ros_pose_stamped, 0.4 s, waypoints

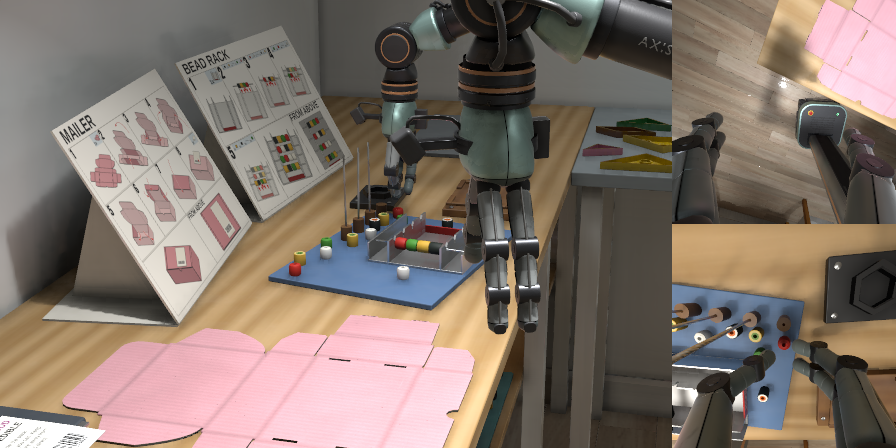R 348 -560 63, 2 3 -100, -39 -92 -4, 18, tips 0 -18 145, 12 17 146, -12 17 146. L 396 363 262, 0 0 -100, 0 -100 0, 126, tips 0 75 145, 12 -74 147, -12 -74 147. Base. Camera 586 1206 599, -7 -95 -32, -100 8 -2
right_pose: {position: {x: 0.3484, y: -0.5595, z: 0.0629}, orientation: {x: -0.980, y: 0.198, z: -0.005, w: 0.018}}
right_gripper: {position: 0.0176}
right_thumb: {thumb_x: 0.0000, thumb_y: -0.0179, thumb_z: 0.1450}
right_index: {index_x: 0.0115, index_y: 0.0167, index_z: 0.1464}
right_middle: {middle_x: -0.0115, middle_y: 0.0168, middle_z: 0.1463}
left_pose: {position: {x: 0.3956, y: 0.3628, z: 0.2618}, orientation: {x: 1.000, y: 0.000, z: -0.001, w: 0.000}}
left_gripper: {position: 0.1261}
left_thumb: {thumb_x: 0.0000, thumb_y: 0.0751, thumb_z: 0.1454}
left_index: {index_x: 0.0115, index_y: -0.0741, index_z: 0.1465}
left_middle: {middle_x: -0.0115, middle_y: -0.0741, middle_z: 0.1465}
base: {forward: 0.0000, left: 0.0000, turn_left: 0.000}

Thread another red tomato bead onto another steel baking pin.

right_pose: {position: {x: 0.3496, y: -0.5577, z: 0.0505}, orientation: {x: -0.979, y: 0.202, z: -0.004, w: 0.018}}
right_gripper: {position: 0.0177}
right_thumb: {thumb_x: 0.0000, thumb_y: -0.0180, thumb_z: 0.1450}
right_index: {index_x: 0.0115, index_y: 0.0162, index_z: 0.1471}
right_middle: {middle_x: -0.0115, middle_y: 0.0170, middle_z: 0.1463}
left_pose: {position: {x: 0.3960, y: 0.3628, z: 0.2616}, orientation: {x: 1.000, y: 0.000, z: -0.001, w: 0.000}}
